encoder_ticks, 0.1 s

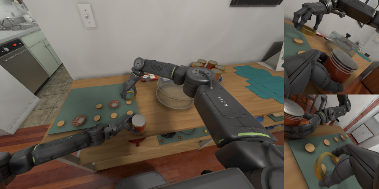R joints 89 18 -96 60 128 -73 -78, 562 -20 844, 2 0 -100, -38 92 -1, 69, tips 13 0 105, 20 82 106, 5 81 105, -9 34 48, -18 34 43. L joints 49 48 -88 121 2 -5 131, 373 -43 809, -32 -90 -29, -94 33 0, 63, tips 13 -3 105, 17 -78 105, 3 -78 105, -11 -78 102, -23 -74 92. Torso joints 603. Base. Head -11 45. Camera 134 -15 1276, 69 -14 -71, -19 -98 0
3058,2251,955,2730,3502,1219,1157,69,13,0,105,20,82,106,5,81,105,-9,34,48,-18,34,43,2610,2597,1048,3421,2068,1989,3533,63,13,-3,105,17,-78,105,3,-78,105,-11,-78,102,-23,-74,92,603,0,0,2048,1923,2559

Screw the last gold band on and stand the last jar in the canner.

3153,2240,834,2820,3630,1103,917,54,15,35,102,19,67,108,5,61,103,-9,34,48,-18,35,42,2723,2580,953,3361,1944,2114,3698,48,15,-38,98,17,-58,104,3,-66,104,-10,-73,103,-23,-74,92,604,0,0,2048,1923,2559
